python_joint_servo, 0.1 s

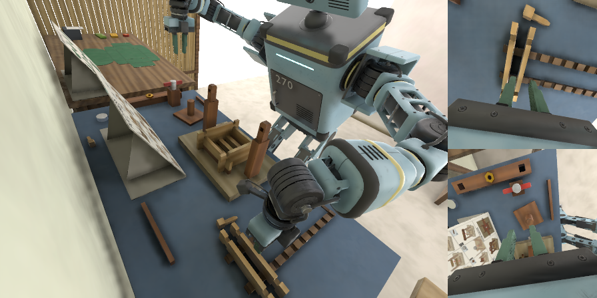R joints 153 74 -104 112 -74 103 -50, 420 -396 298, 1 0 -100, -100 1 -1, 28. L joints 117 46 -96 71 92 -84 -64, 605 366 111, -2 0 -100, -100 -1 2, 26. Torso joints 391. Base. Camera 849 453 567, -51 -57 -65, -80 59 11
right.servo_j([2.662, 1.284, -1.818, 1.963, -1.292, 1.804, -0.871])
right.gripper.move(0.028)
left.servo_j([2.041, 0.797, -1.675, 1.236, 1.609, -1.473, -1.125])
left.gripper.move(0.026)
torso.move(0.391)
base.move(0.000, 0.000, 0.000)

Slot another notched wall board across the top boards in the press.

right.servo_j([2.660, 1.285, -1.819, 1.964, -1.293, 1.803, -0.871])
left.servo_j([1.959, 0.778, -1.692, 1.203, 1.583, -1.381, -1.135])
